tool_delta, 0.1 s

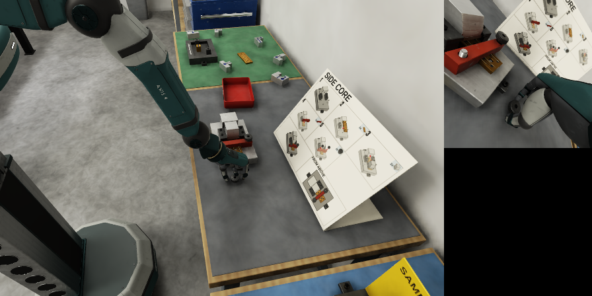R 42 693 534, 1 100 -8, 99 0 14, 20, tips 15 22 124, 15 72 126, 7 43 73. Base. Camera 710, 0 72 69, 100 0 0

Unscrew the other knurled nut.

R500500492500500500502t500498500i500502500m499501500 B500500500
